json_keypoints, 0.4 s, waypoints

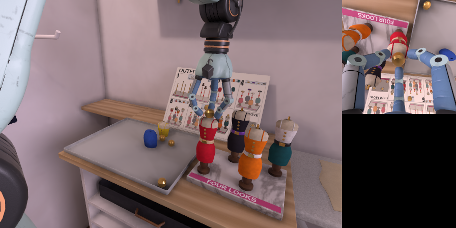R 355 -288 212, -1 0 -100, 68 73 -1, 36, tips 0 -26 147, 22 13 146, -22 13 146. Base. Camera -143 -244 385, 93 11 -36, 13 -99 3
{"arm": {"points": [356.5, -288.8, 332.2, 335.7, -308.9, 212.4, 373.9, -268.0, 212.0], "thumb": [0.0, -26.1, 146.8], "index": [22.5, 12.9, 146.5], "middle": [-22.3, 13.1, 146.3]}, "base": [0.0, 0.0, 0.000]}

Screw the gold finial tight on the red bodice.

{"arm": {"points": [355.2, -288.6, 332.2, 356.5, -310.4, 212.1, 351.3, -265.9, 212.3], "thumb": [0.0, -22.6, 145.7], "index": [19.1, 10.6, 145.3], "middle": [-19.1, 10.8, 145.2]}, "base": [0.0, -0.1, 0.000]}
